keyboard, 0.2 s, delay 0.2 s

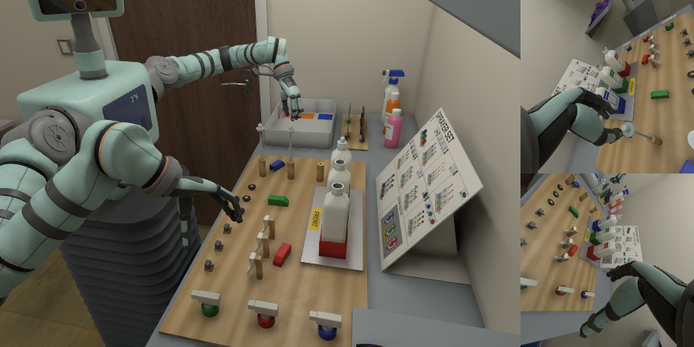R -101 376 442, 22 94 -26, 76 0 65, 81, tips 13 -10 103, 20 89 104, 6 90 105. L 74 405 1002, 1 100 0, -52 0 86, 26, tips 13 -20 104, 20 -58 105, 6 -59 105. Base. Camera 647, -3 52 85, 100 5 0

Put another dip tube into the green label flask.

L> f1 s1 x1
